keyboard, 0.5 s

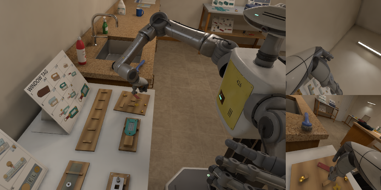R 17 709 983, -9 99 14, 83 -1 56, 8, tips 17 33 123, 18 68 124, 7 47 80, -11 43 72. L 168 274 213, -80 -4 61, 55 37 75, 104, tips 9 10 133, 25 -112 135, 7 -113 135, -11 -113 131. Base. Camera 765, 4 59 80, 100 -6 0

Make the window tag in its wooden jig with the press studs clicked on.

R> a5 f22 w9 x1
